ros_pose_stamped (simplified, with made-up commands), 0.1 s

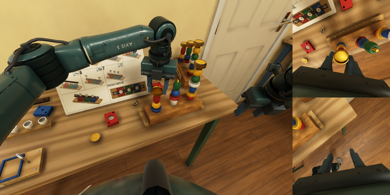R 425 -322 142, 25 0 -97, 1 -100 1, 53. L 500 -17 166, 0 0 -100, -19 -98 0, 45. Base. Camera 111 4 504, 71 4 -70, 5 -100 0
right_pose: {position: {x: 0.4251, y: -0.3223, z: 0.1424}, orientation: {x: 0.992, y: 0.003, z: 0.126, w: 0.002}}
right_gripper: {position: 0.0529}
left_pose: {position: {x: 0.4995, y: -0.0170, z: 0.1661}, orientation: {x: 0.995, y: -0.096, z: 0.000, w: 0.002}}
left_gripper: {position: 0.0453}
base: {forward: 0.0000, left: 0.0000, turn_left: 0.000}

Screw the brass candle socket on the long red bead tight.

right_pose: {position: {x: 0.4252, y: -0.3223, z: 0.1424}, orientation: {x: 0.992, y: 0.003, z: 0.126, w: 0.002}}
left_pose: {position: {x: 0.4995, y: -0.0170, z: 0.1652}, orientation: {x: 0.944, y: -0.331, z: 0.002, w: 0.006}}
left_gripper: {position: 0.0401}
base: {forward: 0.0000, left: 0.0001, turn_left: 0.000}
